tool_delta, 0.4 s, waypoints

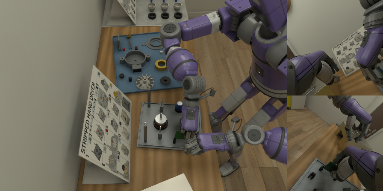R 176 934 553, -6 100 6, -11 5 -99, 11, tips 15 34 123, 24 60 125, 6 60 124, -10 42 56. L 160 854 430, -57 82 -6, 81 57 9, 12, tips 15 -33 125, 23 -60 126, 6 -61 125, -10 -40 66. Base. Camera 1027, -1 78 63, 100 1 0

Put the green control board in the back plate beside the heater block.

R503500505500500500489t501513496i499493498m499494498r500500500 L500500500500500500501t500501500i500501499m500500500r500500500 B500500500
